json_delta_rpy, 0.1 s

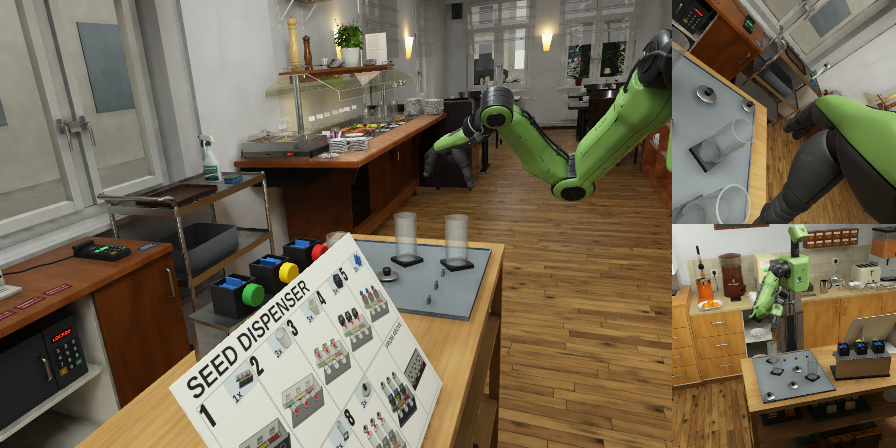R 448 -390 250, -1 -33 -94, 82 -55 18, 96, tips 16 -12 123, 23 106 124, 6 106 126, -10 40 66. Base. Camera 534 783 519, 16 -94 -30, -99 -15 -8

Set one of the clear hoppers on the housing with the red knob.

{"arm": {"position": {"x": 0.5, "y": 0.3, "z": -0.1}}, "base": {"forward": -1.8, "left": 0.0, "turn_left": -0.9}}
